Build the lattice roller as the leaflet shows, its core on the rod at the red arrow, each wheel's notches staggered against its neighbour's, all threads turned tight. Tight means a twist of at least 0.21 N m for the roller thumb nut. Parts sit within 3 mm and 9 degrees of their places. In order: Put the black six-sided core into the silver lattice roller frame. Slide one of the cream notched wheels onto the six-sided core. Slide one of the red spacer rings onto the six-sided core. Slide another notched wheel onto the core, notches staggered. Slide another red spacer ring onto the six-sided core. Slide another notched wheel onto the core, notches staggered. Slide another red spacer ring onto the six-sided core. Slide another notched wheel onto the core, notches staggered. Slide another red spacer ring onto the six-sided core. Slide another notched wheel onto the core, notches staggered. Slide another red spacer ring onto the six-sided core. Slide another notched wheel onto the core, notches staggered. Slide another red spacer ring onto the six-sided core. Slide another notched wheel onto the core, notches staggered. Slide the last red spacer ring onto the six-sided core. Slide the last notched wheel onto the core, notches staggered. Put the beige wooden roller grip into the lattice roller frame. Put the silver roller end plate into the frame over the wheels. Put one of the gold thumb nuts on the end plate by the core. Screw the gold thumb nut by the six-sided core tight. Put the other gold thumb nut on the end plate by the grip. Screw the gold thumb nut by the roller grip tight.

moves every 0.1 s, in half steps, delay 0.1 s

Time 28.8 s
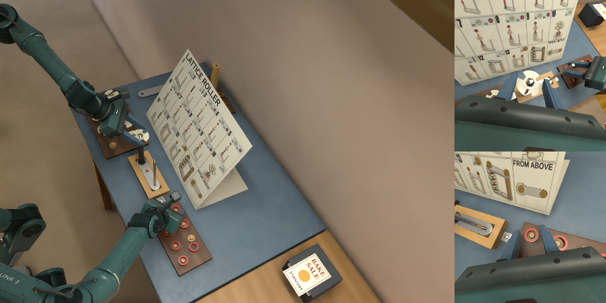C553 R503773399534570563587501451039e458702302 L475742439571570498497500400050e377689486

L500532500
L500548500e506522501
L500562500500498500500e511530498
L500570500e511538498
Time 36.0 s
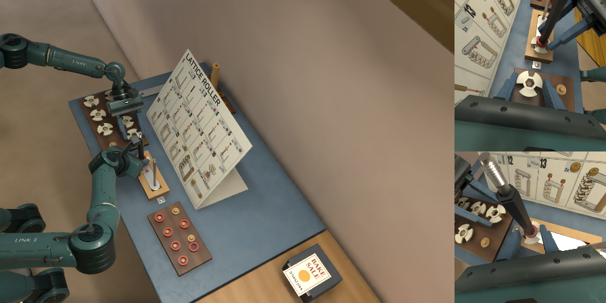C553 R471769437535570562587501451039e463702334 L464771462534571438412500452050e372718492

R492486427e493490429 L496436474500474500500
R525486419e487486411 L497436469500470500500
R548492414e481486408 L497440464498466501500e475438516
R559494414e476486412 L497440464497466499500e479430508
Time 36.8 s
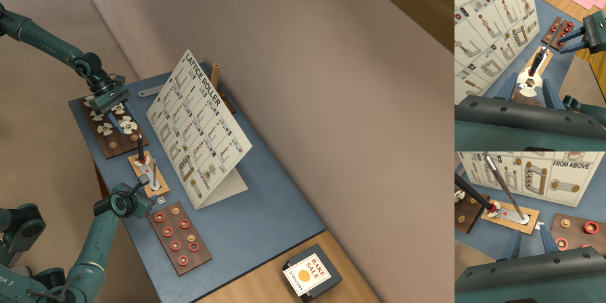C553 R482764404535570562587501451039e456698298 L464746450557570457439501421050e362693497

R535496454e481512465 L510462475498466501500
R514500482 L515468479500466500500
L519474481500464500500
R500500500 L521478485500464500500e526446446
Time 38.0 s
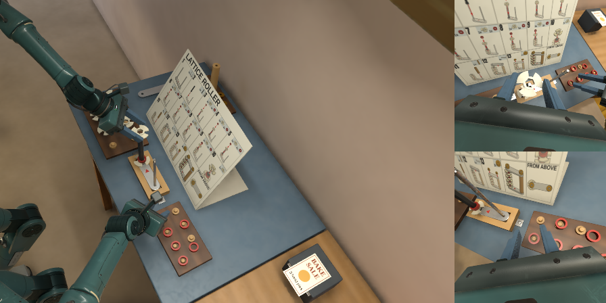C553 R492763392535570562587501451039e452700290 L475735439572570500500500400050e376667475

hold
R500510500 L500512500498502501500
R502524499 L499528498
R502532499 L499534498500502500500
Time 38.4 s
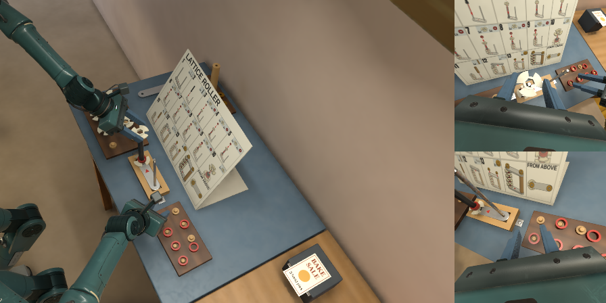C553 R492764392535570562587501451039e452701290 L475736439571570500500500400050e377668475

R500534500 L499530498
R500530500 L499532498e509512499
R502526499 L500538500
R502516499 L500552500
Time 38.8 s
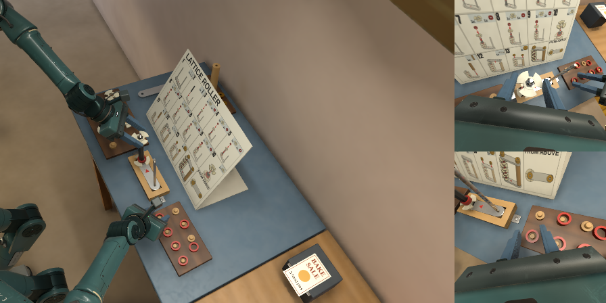C553 R492771392535570562587501451039e453704291 L475743438571570499499500400050e379671475

R500506500 L500568500500498500500
L500574500e522550505
L500576500e520554506
L500564500e516550507
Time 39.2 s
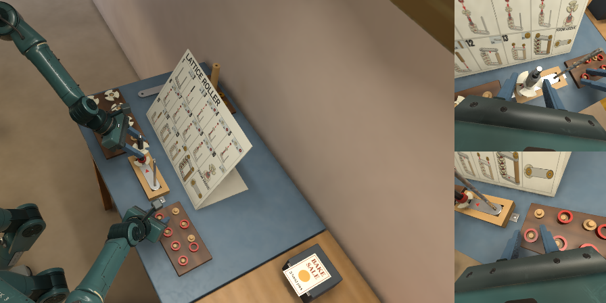C553 R492773392535570562587501451039e453705292 L475757439571570500500500400050e383681476

L498546501500498500500e508544509
L497526499e503530508
L500510500
hold
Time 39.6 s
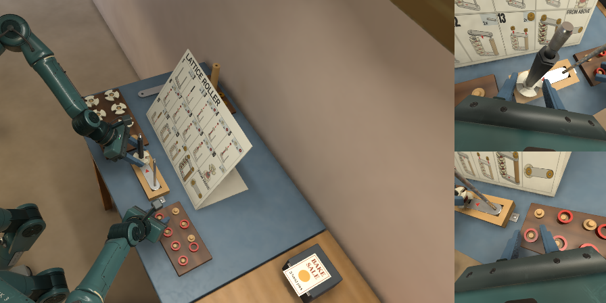C553 R492773392535570562587501451039e453705292 L475768439571570501501500400050e385690478

hold
R500500500500500500461 L500500500500500500512
hold
hold
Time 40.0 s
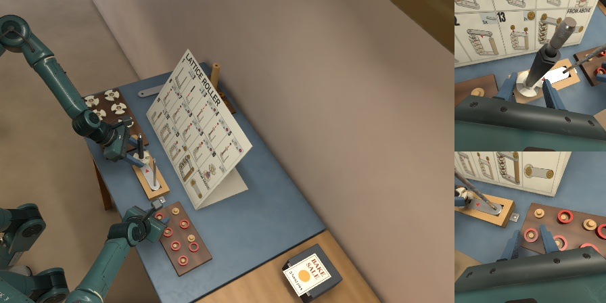C553 R492773392535570562587501451038e453705292 L475769439571570501501500400056e386691478

hold
hold
hold
R500496500 L496498500
R500476500 L472494501
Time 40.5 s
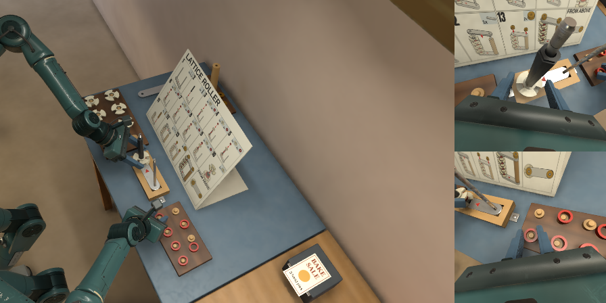C553 R492773392535570562587501451027e453705292 L475769439571570501501500400062e385691478

R495452503e495476496 L448488499
R481436514e495472496 L435480498
R468428527e498472501 L437468494500504500500
R459422537 L467442481498512501500
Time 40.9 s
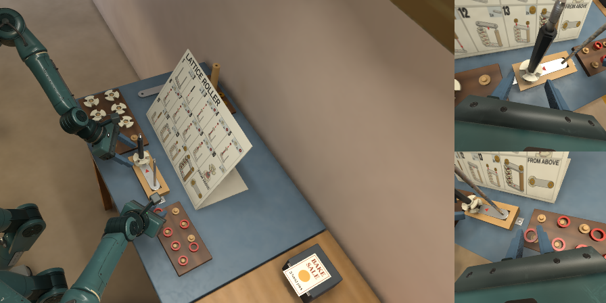C553 R490764393535570562587501451027e452701290 L465766438571570501501500400062e380688483

R455422545 L496416472498518501500e478428488
R455426552 L514408473500524500500e480416472
R460430560 L516416488501528502500e471436487
R467440568 L509450522501532502500e461482520
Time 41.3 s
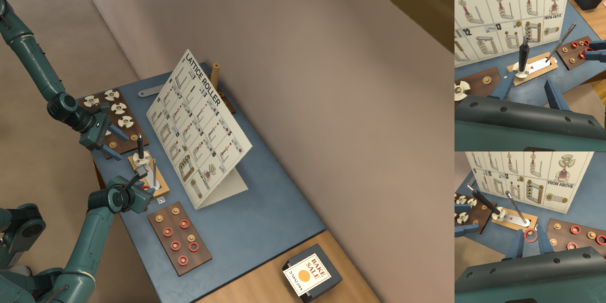C553 R480747402535570562587500451027e454694295 L462750433571570491488500401062e374674482

R474450575 L502486556500532500500e457512541
R481458587 L493518575499528498500e456540554
R488466595 L489538585499524498500e455568564
R494478596 L487550588500522500500
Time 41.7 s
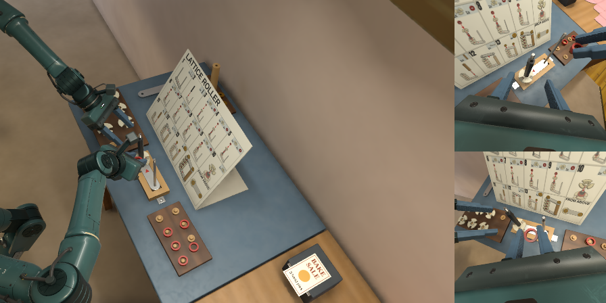C553 R474736419535570562587500451027e458686310 L462744443567570476466500406062e365675489

R498486591 L485552589502522499500
R498504569 L484552588502522499500
R500518545 L484552588500522500500
R501516521 L486546579500520500500
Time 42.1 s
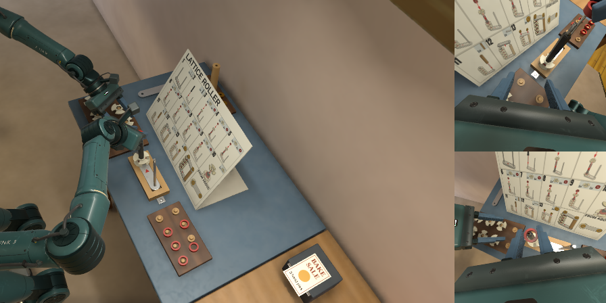C553 R472733438534571562587500451027e460683330 L459756464563570466452500412062e355696501

L489538566502516499500
L493522538502510499500
hold
hold
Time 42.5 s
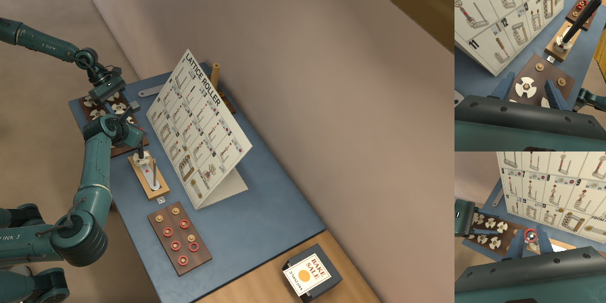C553 R472735441535570562587501451027e460684332 L456764478558570459442500418062e351708503

hold
L500500500
hold
R501508502 L500508500
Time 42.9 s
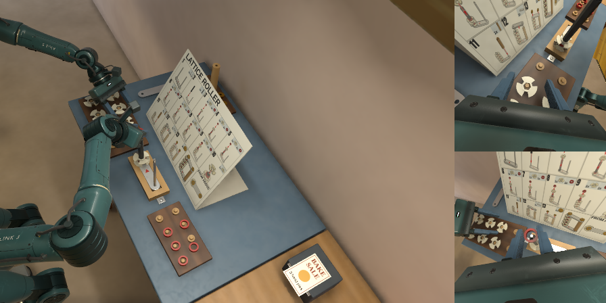C553 R472735441535570562587500451027e460684332 L456764478558570459442501419062e351708503

R501522502 L503520501
R501532502e501508506 L503532501500498500500
R500532500 L502534499
R500526500 L500532500
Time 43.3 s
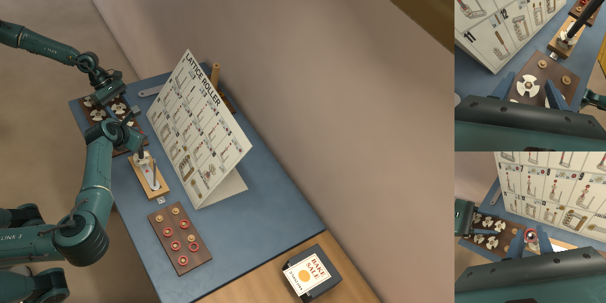C553 R473740441535570562587500451027e460686333 L456770478558570460443501418062e351710503

R500532500 L500526500
R500544500 L500518500
R500560500 L501506502
R500572500 L500502500
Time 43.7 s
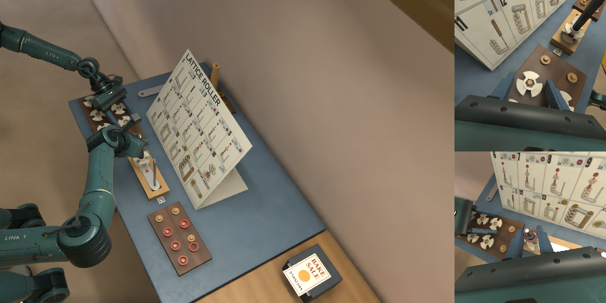C553 R473749441535570562587501451027e461690334 L456774478559570460443501418062e352713503

R500574500e506540510
R500564500e504534507
R502548499e503528508
R502528499
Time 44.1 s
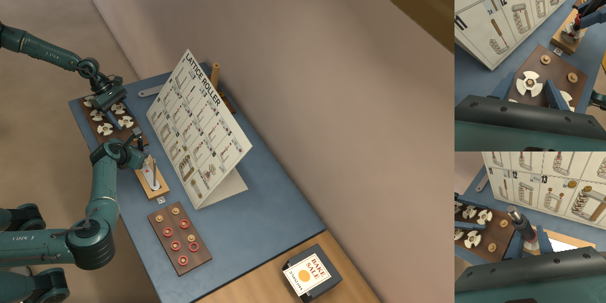C553 R473762441534570562587501451027e463699336 L456774478559570460443501418062e352714503

R499512498
hold
hold
R500500500
R500500500500500500512 L500500500500500500460
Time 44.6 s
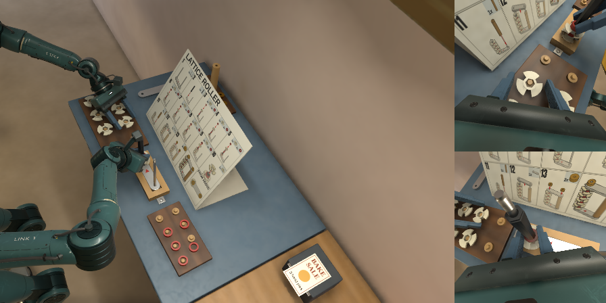C553 R473766441535570562587501451027e463701337 L456774478559570460443501418062e352713503

L500500500500500500460
L500500500500500500460
L500500500500500500460
L500500500500500500490
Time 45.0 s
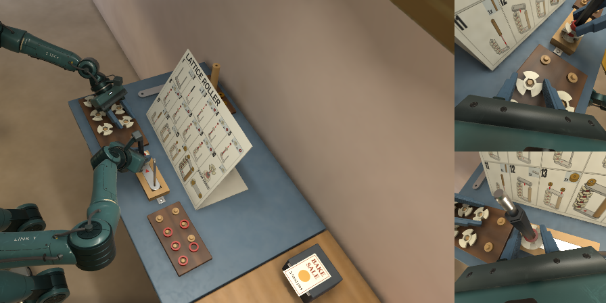C553 R473766441535570562587501451039e463701337 L456774478559570460443501418050e352713503

L500500500500500500490
R495498492 L500490500500500500490
R483492473 L500468500
R475486452 L505448492500496500500
R470484441 L512436474500490500500
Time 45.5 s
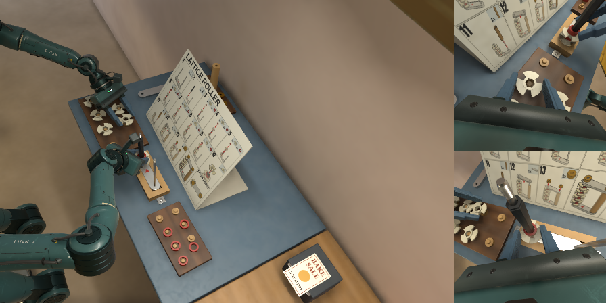C553 R471765438535570562587501451039e463701334 L456771478559570460443501418050e352712503

R481488432e495488435 L520432457500482500500e515430493
R509492424e490486424 L527430445500474500500e527414483
R535498419e485492415 L529430440501472502500e534404472
R551502419e479494417 L530434434501470502500
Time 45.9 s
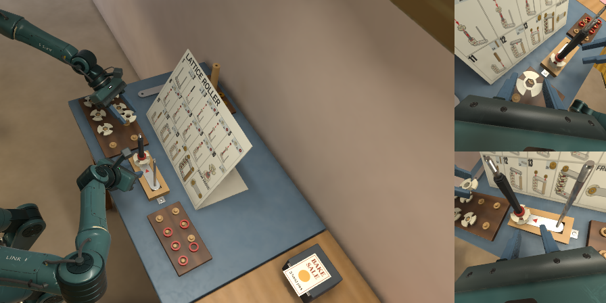C553 R470762421535570563587501451039e462699319 L461754468564570469457501410050e355698501

R560502423e476492423 L531438433500468500500
R569502426e476492435 L532442431500466500500e550402429
R574502430e478498445 L533446428498466501500e546442438
R579502437e479506454 L534450427497466499500e547472447
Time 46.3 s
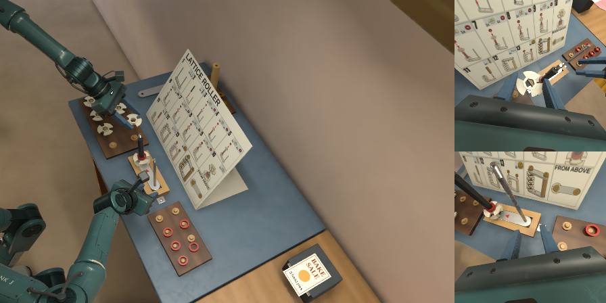C553 R484763404535570563587501451039e457698301 L469740452570570485478501402050e365674489

R582502442e484510467 L531462436499468498500e545480448
R585502447e490512480 L523486453499476498500e540486454
R580502455 L514504470499486498500
R566502466
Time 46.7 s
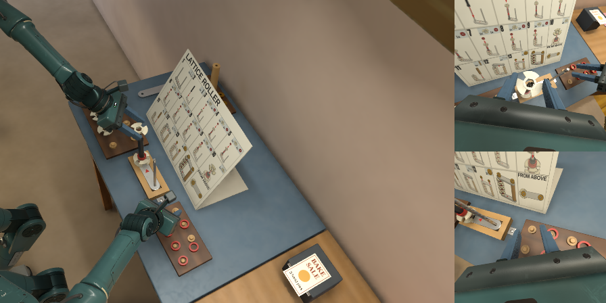C553 R503763392535570563587501451039e454699294 L475735439572570499499500400050e375669478

R545502477 L502502499498498501500
R520500490
R505500497
hold
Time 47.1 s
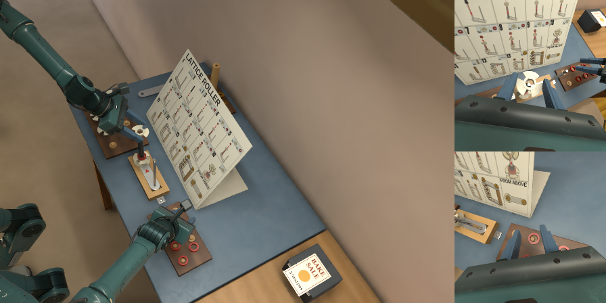C553 R511763388535570563587501451039e454701293 L475735439571570500500500400050e377669476

hold
R500516500 L500516500
R500530500 L498532501
R500536500 L500534500
R500532500 L500528500
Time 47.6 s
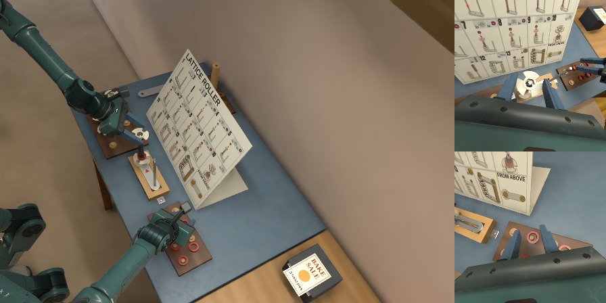C553 R511767388535570562587501451039e454702294 L475739439571570500500500400050e377671476

R500528500 L500526500
R500522500 L500532500
R500512500 L500548500e516524499
L499564498e519534500
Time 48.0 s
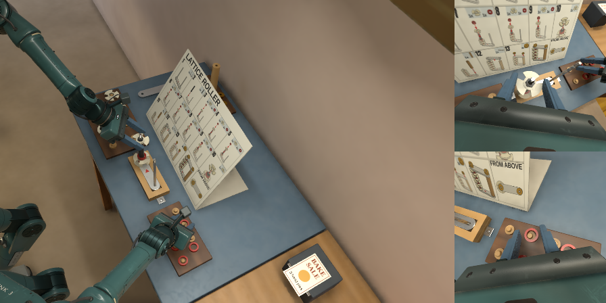C553 R511773388535570562587501451039e455704295 L475747439571570500500499400050e379675477

L500570500e519546504
L500566500e518548506
R500500500 L498550501
L498534501
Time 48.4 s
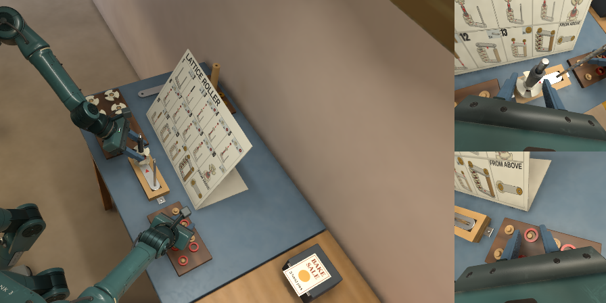C553 R511773388535570562587501451039e455704295 L475760439571570500500500400050e384684478

L500516500
hold
hold
R500500500500500500461 L500500500500500500511
hold
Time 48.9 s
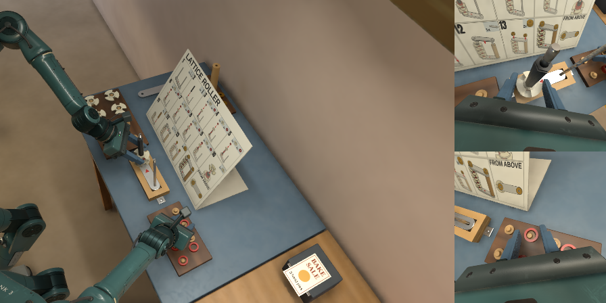C553 R511773388535570562587501451039e455704296 L475765439571570500500500400050e385688478

hold
hold
R500496500 L496498500
R500476500 L474494500
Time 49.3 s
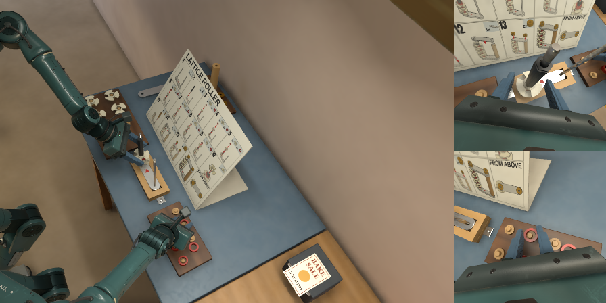C553 R511773388535570562587501451027e455704296 L475765439571570500500500400061e385688478

R499454506 L451488500
R493440526 L435484505e462480530
R490434549e510464527 L431484515
R488432564e514462538 L446492545e442498548
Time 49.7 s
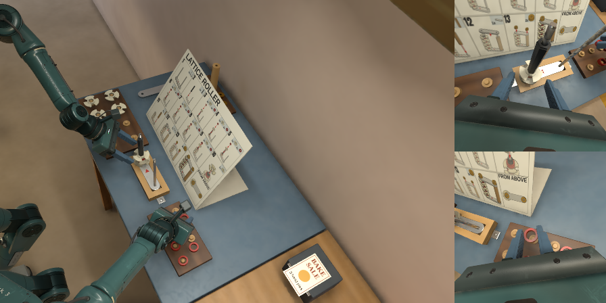C553 R510765390535570563587501451027e455701295 L465762439572570500500500400061e379686483

R483432572 L464498579501502502500e431518559
R483434574 L477502595e425524558
R481432575 L481502602500504500500e421526551
R474436575 L484502602500508500500e421528544
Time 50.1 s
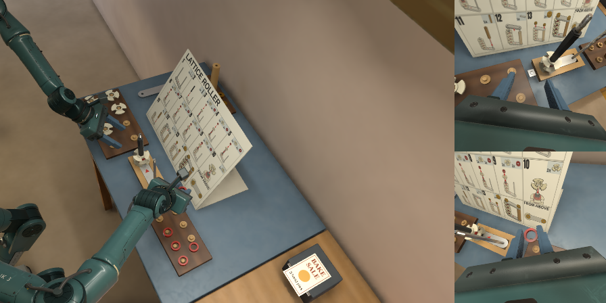C553 R507751403535570562587500451027e458693305 L457761451571570500500500400061e364688495

R465440576 L484506602500512500500e424532538
R456450572 L483508598500514500500e437530527
R446460569 L484508595500516500500e446522519
R436472564 L487508586502518499500e457528515
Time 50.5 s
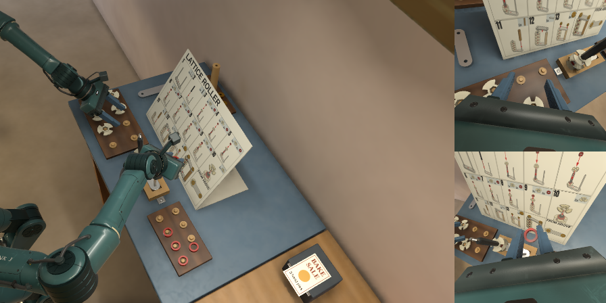C553 R498737422535570562587500451027e459685316 L452762477571570494492500400061e348694503

R430480558 L488508576502518499500e459544514
R425488554 L491506550500512500500e475540509
R421494551 L496502519500506500500e486522504
R437508539 Le498508501
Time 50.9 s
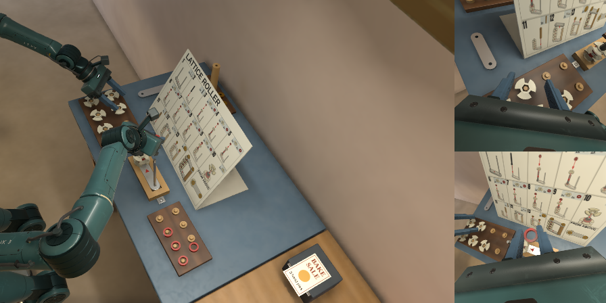C553 R483732435535570562587500451027e458679327 L449764493570570486481500402061e339702506

R459522525
R480522513 L500502500
R492510503
R497502499
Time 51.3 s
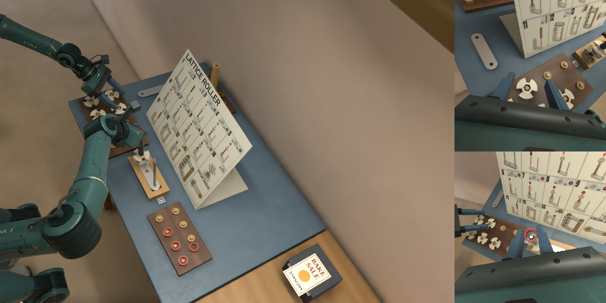C553 R473735441535570562587500451027e458678334 L449764493570570486480501402061e339703506

hold
hold
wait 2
R503500501
hold
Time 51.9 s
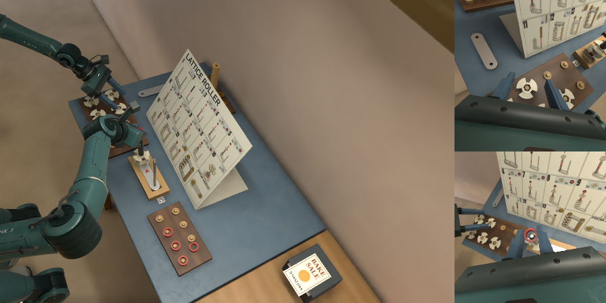C553 R473735441535570562587500451027e458678334 L449764493570570486480501402061e339703506

hold
R499516498 L498516501500498500500
R499530498 L498530501500496500500
R500532500 L498536501500494500500
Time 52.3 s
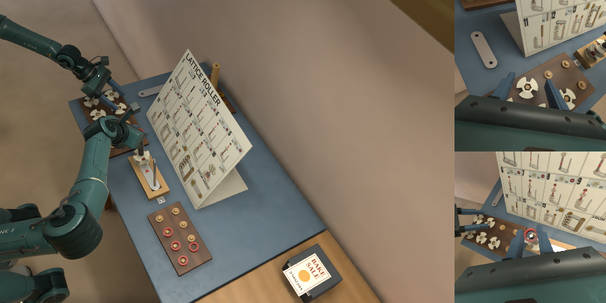C553 R473737441535570562587500451027e458678334 L448766493570570487481501402061e339703506

R500526500 L497534499
R500524500 L497530499500498500500
R500528500 L500522500
R500542500 L500512500
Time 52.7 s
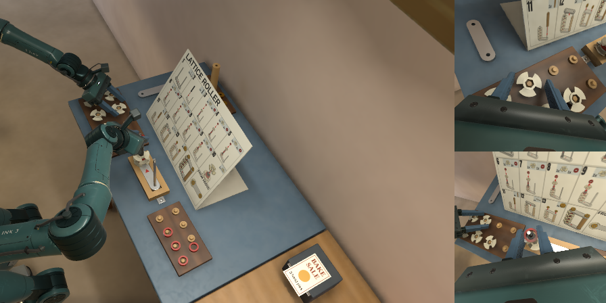C553 R473744441535570562587500451027e459682335 L448773494570570489484501401061e340705506

R500560500
R500566500e507534512
R500562500 Le504496500
R500546500
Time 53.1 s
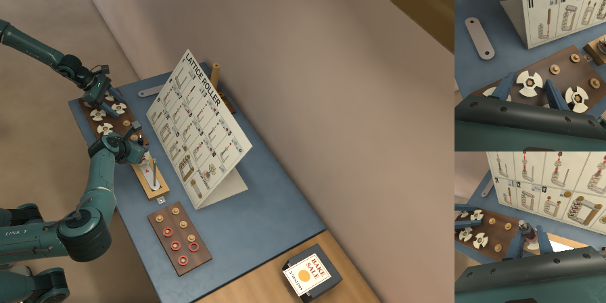C553 R473757441535570562587501451027e461689337 L448774494570570489484501401061e340706506

R499532498
R499516498
R502504499
hold
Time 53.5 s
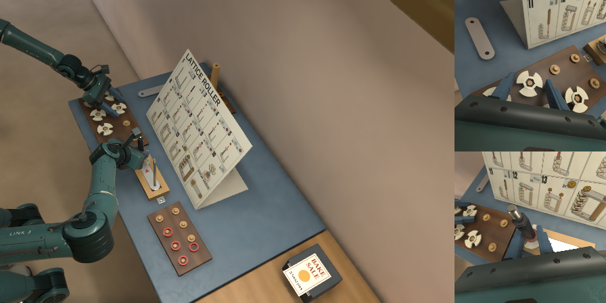C553 R473762441535570563587501451027e462694338 L448774494570570489484501401061e341705506

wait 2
R500502500498500501512 L500500500500500500460
L500500500500500500460
L500500500500500500460
L500500500500500500460
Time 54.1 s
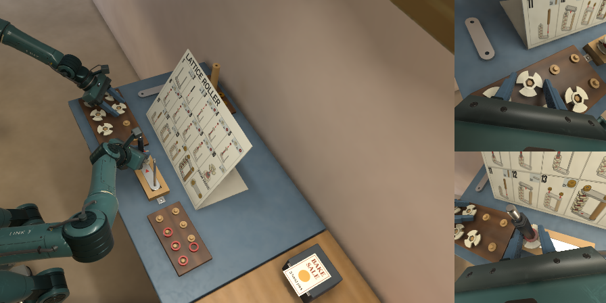C553 R473762441534571562587501451036e462694338 L448774493570570489484501401051e341705506

R498498497 L500496500500500500490
R486492478 L502478499500500500490
R475486457 L504456495500500500490
R470484441 L514446473500498500500
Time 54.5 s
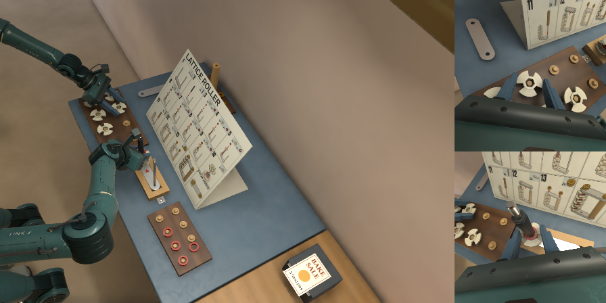C553 R471762439534571562587501451039e462693336 L448772493570570489483501401050e340705506

R474486431 L525446449500494500500
R505494421e490492424 L533446432500494500500
R538504413e484494411 L537448423500494500500e546464483
R555508411500500500500e480512404 L537450420500492500500
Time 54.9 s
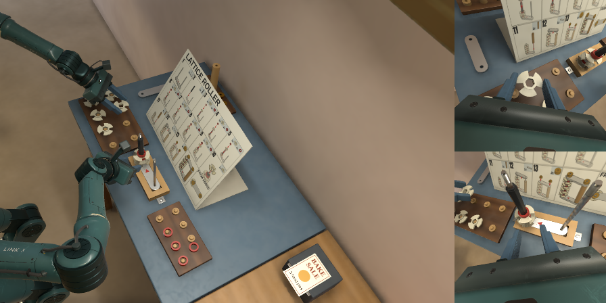C553 R467759426534570562587501451039e461692321 L452762486571570490486501401050e344699504

R561508413e476524409 L537450420500492500500
R562510414e471524412 L538450422500492500500
R562510414e467522421 L538448422500494500500
R563512411e464524428 L537448420500494500500
